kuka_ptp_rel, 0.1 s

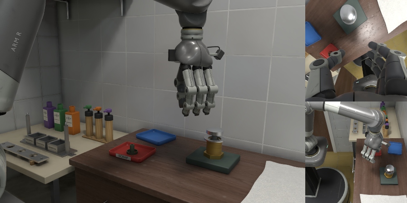R joints 26 14 11 87 -31 95 83, 565 -152 210, 1 0 -100, -59 -81 0, 65, tips 0 -45 176, 30 43 178, 0 43 178, -30 42 178. Torso joints 609. Base. Camera -94 -497 369, 80 57 -20, 58 -81 1

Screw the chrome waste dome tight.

PTP_REL {A1 -0.01, A2 -0.06, A3 0.00, A4 0.04, A5 0.00, A6 0.03, A7 -0.01}
GRIP(64.3)
